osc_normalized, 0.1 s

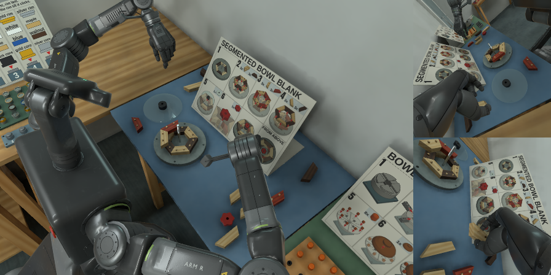R 471 -171 124, 23 -17 -96, 53 85 -2, 11, tips 15 28 124, 15 63 125, 6 45 63, -10 43 56, -22 42 51. L 486 343 164, 0 1 -100, 1 100 1, 22, tips 15 -21 124, 15 -72 125, 6 -44 74, -10 -40 66, -21 -39 60. Base. Camera 59 -530 931, 36 50 -79, 80 -59 -1

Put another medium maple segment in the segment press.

[-0.013, 0.117, 0.017, 0.000, -0.002, -0.059, 1.00, 0.000, 0.000, 0.000, 0.000, 0.000, 0.000, 0.000, 0.000, 0.000, 0.000, 0.000, 0.000, 0.000, 0.000, 0.000, 0.000, 0.000, 0.000, 0.000, 0.000, 0.000, 0.55, 0.000, 0.000, 0.000, 0.000, 0.000, 0.000, 0.000, 0.000, 0.000, 0.000, 0.000, 0.000, 0.000, 0.000, 0.000, 0.000, 0.000, 0.000]
